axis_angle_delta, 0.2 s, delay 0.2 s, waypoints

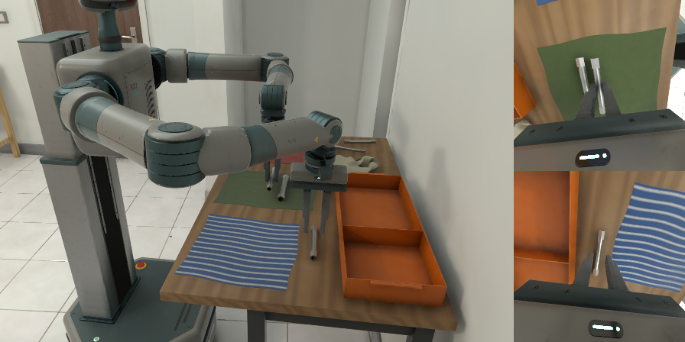R 661 -286 55, -1 1 -100, -100 0 1, 29. L 527 -13 44, 0 1 -100, -100 2 0, 17. Base. Camera 639 -1117 625, -13 88 -45, 99 14 -1

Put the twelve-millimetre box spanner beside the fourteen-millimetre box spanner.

right position: 0.0 0.0 0.0; rotation: -0.84 -0.53 0.10 0.2
left position: 0.0 -0.1 -0.3; rotation: -0.79 -0.17 -0.59 0.7; gripper: 0.0
base: 0.0 0.0 0.0
